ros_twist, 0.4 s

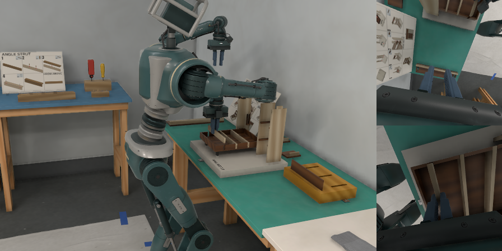R 279 69 117, 0 -1 -100, 100 -2 0, 7. L 400 330 390, 0 0 -100, -100 2 0, 24. Base. Camera -489 -1543 744, 35 88 -32, 93 -35 3

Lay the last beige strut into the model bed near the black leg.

right_twist: {linear: {x: 0.000, y: 0.003, z: -0.018}, angular: {x: 0.00, y: 0.00, z: 0.00}}
right_gripper: {position: 0.000}
left_twist: {linear: {x: 0.000, y: 0.000, z: 0.000}, angular: {x: 0.00, y: 0.00, z: 0.00}}
left_gripper: {position: 0.024}
cmd_vel: {linear: {x: 0.000, y: 0.000}, angular: {z: 0.000}}
